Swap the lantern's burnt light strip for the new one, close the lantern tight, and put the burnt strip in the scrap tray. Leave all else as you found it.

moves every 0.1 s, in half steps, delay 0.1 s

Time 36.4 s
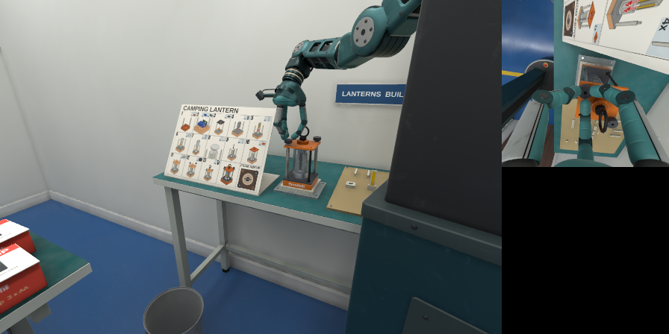C521 R529546441501600500585499553017t500483652i515509652m485508653e569487387

R501500496500602502500
R499510496500550502500
R498520498500488500500
R500516502500436498500
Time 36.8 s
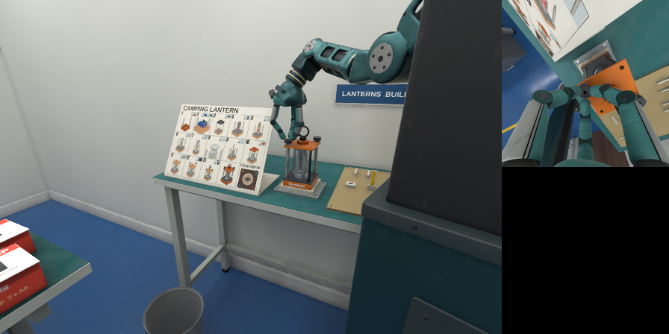C521 R529547441500600500600500504017t500483652i515508652m485508653e571494381

R500514502500404498500i500500501
R498512502498396500500
R498512500498402500500
R498508498498436500500
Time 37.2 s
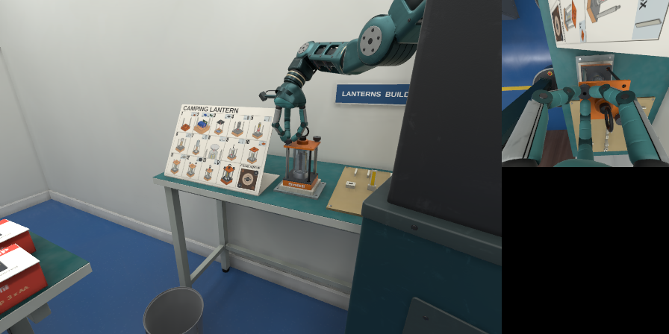C521 R529547441500600501577499564017t500483652i514508652m485509653e566480393

R501496496496488499500
R501492496498540500500t500501501i501501502
R500494498500580500500
R501498496500604500500i501500500
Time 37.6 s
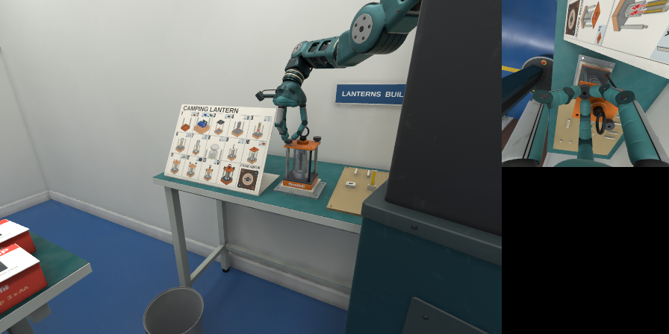C521 R529546441500600501579499561017t500483653i515509653m485508653e568486389

R501498496500612500500i500500499
R501504496500578502500t500500499
R500516498500518502500
R500520502500460500500
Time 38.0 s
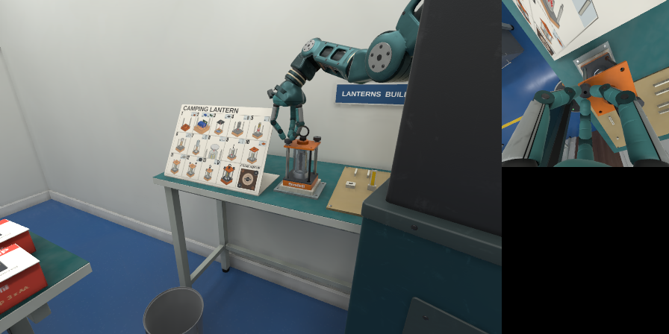C521 R529546440500600500600500502017t500484653i515509652m485508653e572495380

R500514502498416498500
R500514500498398498500
R498512500498400500500i501501502
R498510500498414500500
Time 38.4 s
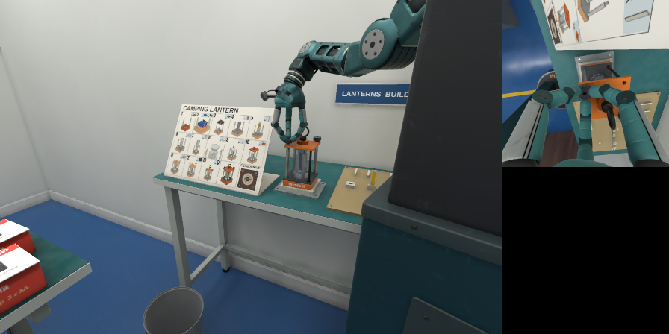C521 R529547441500600502583499556017t500483652i513508651m485509653e567483391

R500502498496460499500t500500501
R501494496496512499500i503501503
R500494498498562500500
R502496498500596500500t500501500i501500500
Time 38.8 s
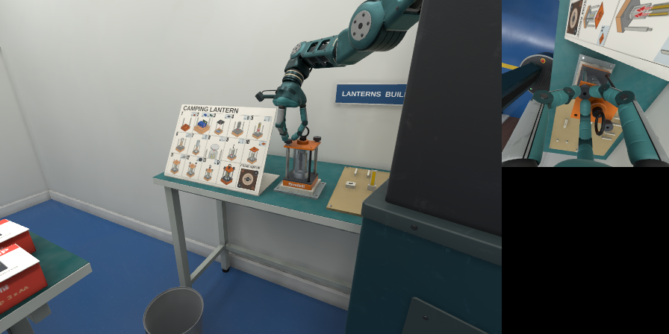C521 R529546441500600500573499568018t500483653i515509654m485509653e567483391

R503498496500610500500
R501500494500602502500i499499499
R499508496500550502500
R498518500500488500500
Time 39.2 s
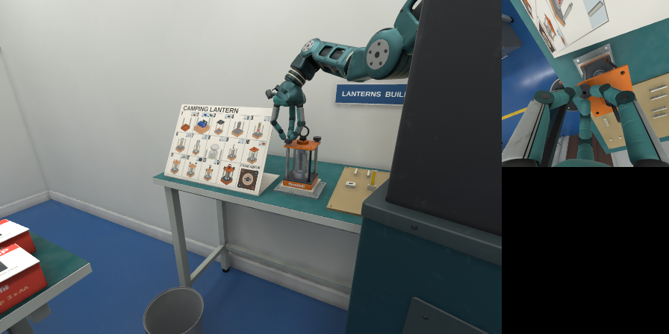C521 R529546440500600500600500502017t500484653i515509653m485508653e572495380

R500516502500434498500t500499500
R500514500498404498500t500499500
R500514500498398500500
R498514500498402500500
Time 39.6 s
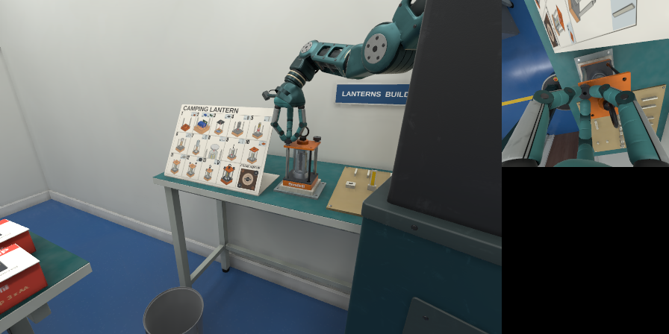C521 R529547441500600501587499549016t500483652i514508652m485508653e568485390

R498508498496434499500
R499498496496486499500
R500494498498540500500i501501500
R500494498500582500500
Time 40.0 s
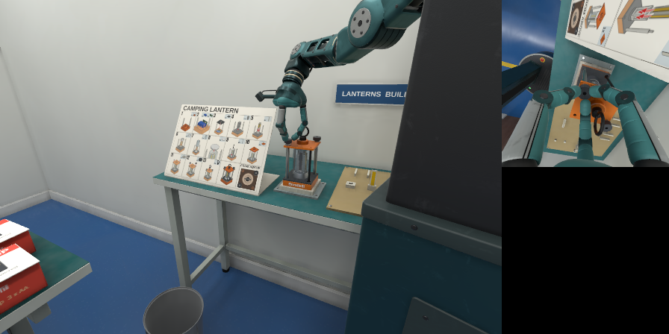C521 R529546441500600500569500572017t500483652i514508653m485509653e567482392

R501496496500604500500
R501498494500610500500
R501504496500578502500
R500516498500520502500
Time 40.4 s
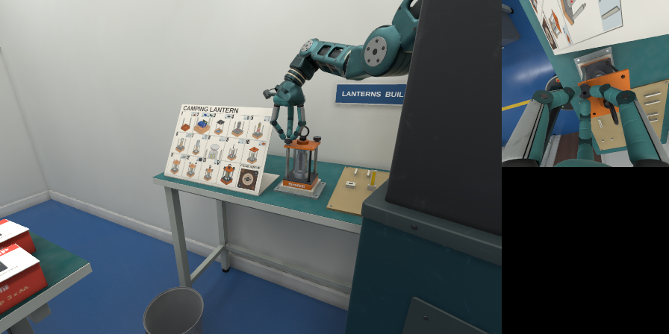C521 R529546441500600500600500507017t500483653i515509652m485508653e571495380

R500518502500460500500
R500514502498416498500i500500501
R500514500498398498500
R500512500498400500500i501501502
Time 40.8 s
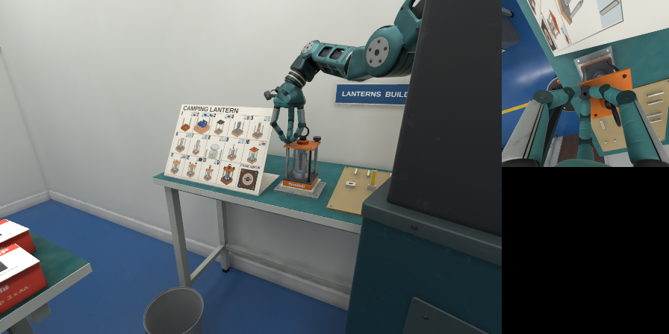C521 R529547441500600501591499540017t500482653i514508651m485509653e569486388

R498510500498414500500
R498502498496460499500t500502500
R501494496496512499500i503502503
R502494498498562500500
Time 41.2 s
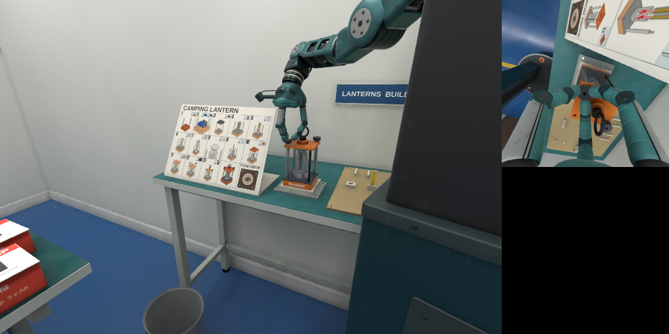C521 R529546441500600500566500575017t500483653i514508652m485509653e566480393

R502496498500596500500t500501499i501500500
R501498496500610500500i499499499
R501500496500602502500t500499500
R499508496500550502500
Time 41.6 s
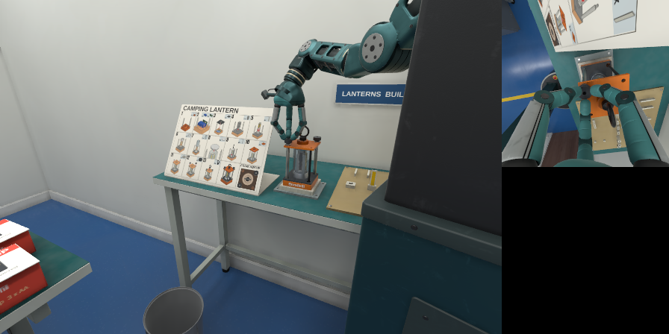C521 R529546441500600500599500515017t500484652i515509653m485508653e571494381

R498518498500488500500
R500516502500434498500
R500514500498404498500
R500514500498396500500
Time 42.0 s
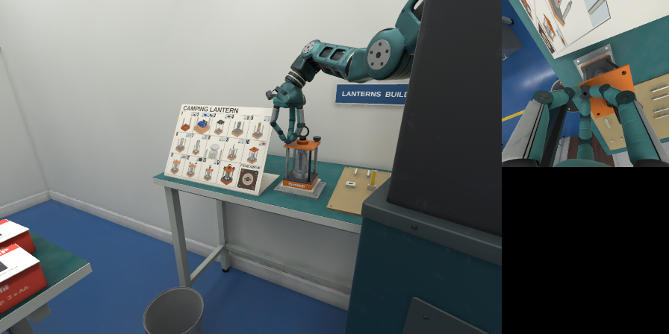C521 R529547441500600501595499532017t500483652i514508652m485508653e569488387

R500514500498400500500
R498506500498436500500
R498496498496492499500
R500492498498544500500
